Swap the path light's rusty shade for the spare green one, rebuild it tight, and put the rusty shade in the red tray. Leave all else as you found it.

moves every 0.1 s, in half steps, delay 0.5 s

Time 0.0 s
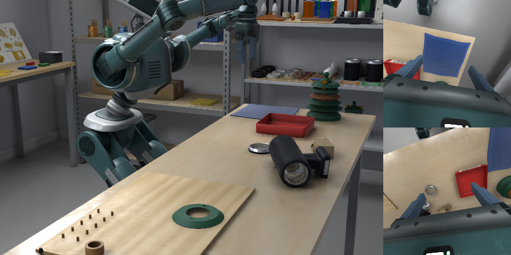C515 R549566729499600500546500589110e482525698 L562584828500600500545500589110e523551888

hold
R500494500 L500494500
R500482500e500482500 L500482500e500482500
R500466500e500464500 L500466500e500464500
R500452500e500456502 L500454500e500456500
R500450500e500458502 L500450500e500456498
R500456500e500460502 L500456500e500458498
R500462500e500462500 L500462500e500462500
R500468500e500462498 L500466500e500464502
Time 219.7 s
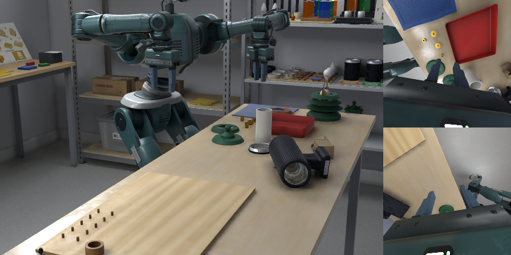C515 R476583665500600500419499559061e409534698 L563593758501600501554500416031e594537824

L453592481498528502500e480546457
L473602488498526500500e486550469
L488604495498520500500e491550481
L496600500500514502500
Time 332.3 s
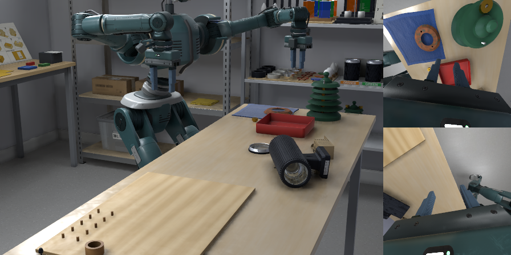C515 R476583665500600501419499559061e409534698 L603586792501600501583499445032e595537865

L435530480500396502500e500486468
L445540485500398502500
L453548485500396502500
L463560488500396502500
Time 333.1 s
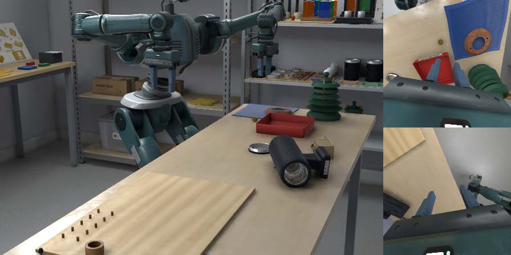C515 R476583665500600501419500559061e409534698 L572594782499600501566500575032e595531851

L498596498500424502500
L500580500500448502500
L500540500500476500500
L500508500
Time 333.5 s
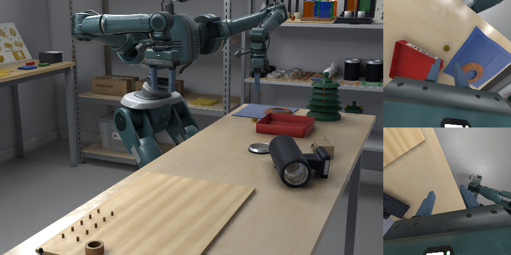C515 R476583665500600501419499559061e409534698 L567611780499600500493500600032e596534845

hold
hold
L500522500500500500506
L500542498
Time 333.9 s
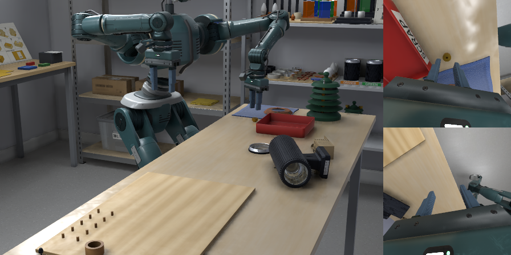C515 R476583665500600501419499559061e409534698 L567629780499600500446500584032e598542840

L500542498e504536494
L500530500e504530500
L500516500e502514500
hold
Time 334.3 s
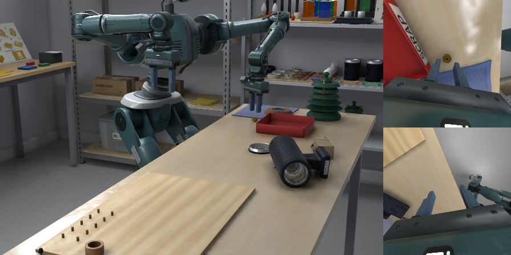C515 R476583665500600501419500559061e409534698 L567631780499600499445500584032e598543840

hold
hold
hold
hold
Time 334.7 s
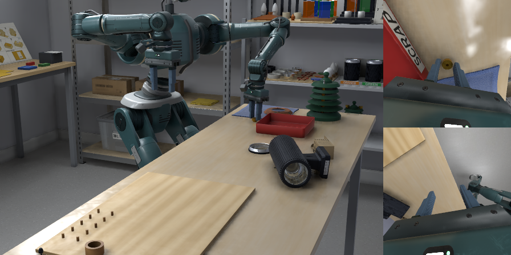C515 R476583665500600500419500559061e409534698 L567638780499600500445500584038e598548839

L500500500500500500462
hold
hold
hold
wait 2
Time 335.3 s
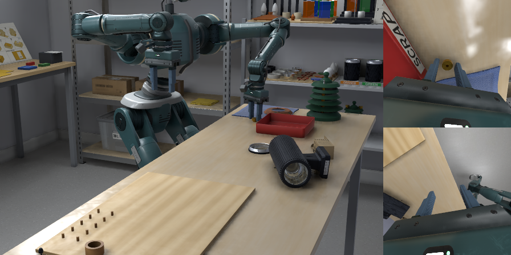C515 R476583665500600501419499559061e409534698 L567638780499600500446500584032e598549839

L500490500
L500472500
L500446500500496500500
L500422502500488500500
L500404502500480500500
